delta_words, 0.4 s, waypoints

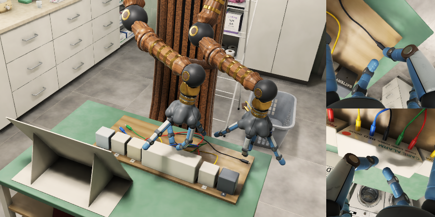R 88 859 1079, -16 98 -11, 60 1 -80, 20, tips 0 -20 179, 145 0 159, 0 20 179, -146 0 157. L 384 919 1128, -5 100 2, 51 0 86, 21, tips 0 20 179, 139 0 164, 0 -20 179, -140 0 163. Camera 1854, 3 55 84, 100 -5 0

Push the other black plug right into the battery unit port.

R left 2 down 6 near 3 tipnear 1 cw 2 close 1t500500500i502500498m501499500r500500500 L right 1 down 19 away 1 tipaway 0 close 1t500501501i504500496m500500500r498500498
